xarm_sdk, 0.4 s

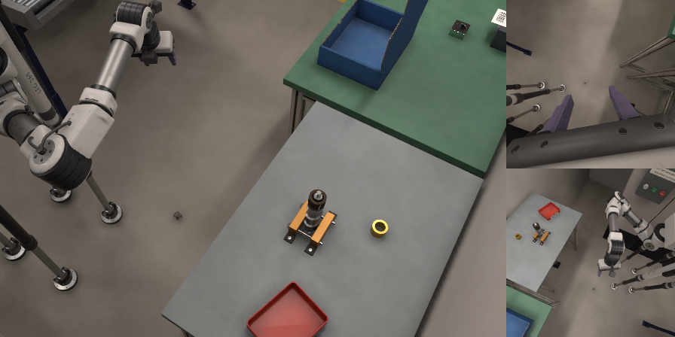R 499 303 1014, -10 34 -94, 91 41 5, 62. Base. Camera 1117 -409 1932, -23 47 -85, 90 43 0
arm.set_servo_cartesian([499.4, 302.8, 1013.6, 176.8, -20.2, 115.3])
arm.set_gripper_position(479)
base.move(0.0, 0.0, 0.0)

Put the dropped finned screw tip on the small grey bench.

arm.set_servo_cartesian([499.4, 302.7, 984.5, 176.9, -20.2, 115.3])
base.move(0.1, 0.0, 0.0)
